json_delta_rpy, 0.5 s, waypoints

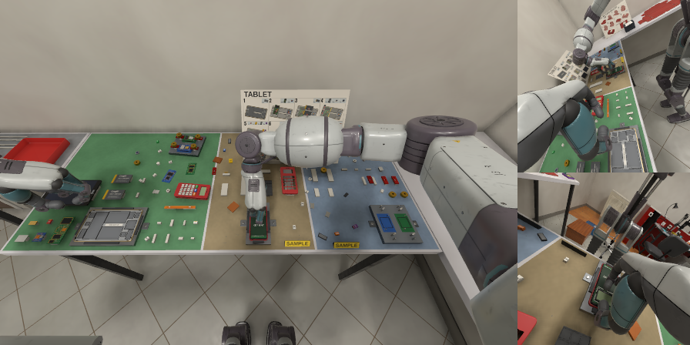R 437 0 24, 0 -3 -100, -100 5 0, 13, tips 24 34 133, 27 79 136, 9 55 79. L 357 476 225, 0 0 -100, -35 94 0, 8, tips 24 -38 133, 26 -79 135, 9 -54 93. Base. Head 0 53. Camera 122 0 666, 60 0 -80, 0 -100 0

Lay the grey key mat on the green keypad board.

{"right": {"position": {"x": 26.5, "y": -5.9, "z": 30.2}, "rotation": {"roll": 0.2, "pitch": -0.1, "yaw": -20.2}, "grip": 0.26, "thumb": {"thumb_x": -0.5, "thumb_y": -10.5, "thumb_z": 1.0}, "index": {"index_x": -2.4, "index_y": 12.8, "index_z": -0.5}, "middle": {"middle_x": 0.0, "middle_y": -1.1, "middle_z": 13.4}}, "left": {"thumb": {"thumb_x": -0.1, "thumb_y": -0.1, "thumb_z": 0.0}, "index": {"index_x": -0.1, "index_y": -0.1, "index_z": -0.1}, "middle": {"middle_x": 0.0, "middle_y": 0.0, "middle_z": 0.1}}}
